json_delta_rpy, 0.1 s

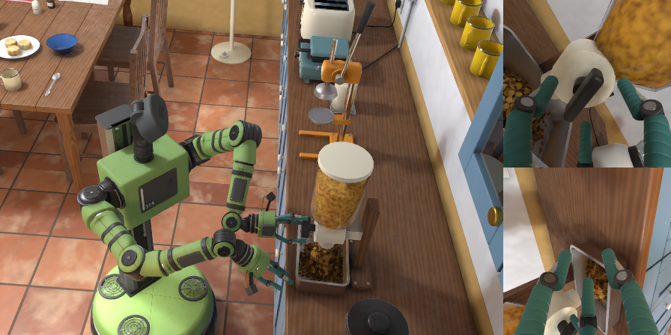R 684 58 152, 60 53 -60, -7 -72 -69, 41. L 592 231 179, 71 71 0, 0 0 100, 74. Camera 1272 -708 1501, -51 52 -69, 67 74 6

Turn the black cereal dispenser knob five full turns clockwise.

{"left": {"grip": 0.85}}
